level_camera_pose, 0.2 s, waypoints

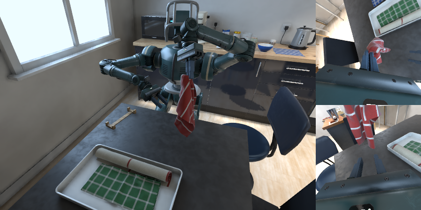R 27 494 782, 66 36 -66, -71 0 -70, 33. L 135 290 681, 1 81 -59, -53 50 68, 2. Base. Camera 705, 0 54 84, 100 0 0
R507623445566536434429500430033 L534573420501581441447550568002 B500500500

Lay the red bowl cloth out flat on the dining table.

R517624444552542426418501442033 L534573420501581441447550568000
